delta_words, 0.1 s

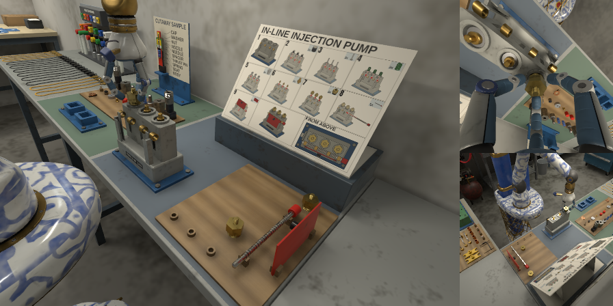R -236 245 644, 0 100 1, -81 0 58, 42, tips 0 -29 146, 25 14 146, -25 14 146. Base. Camera 1237, 4 54 84, 100 -7 0

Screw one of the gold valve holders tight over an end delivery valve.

R up 1 ccw 27 close 1t500501500i500500500m500500500 B500500500
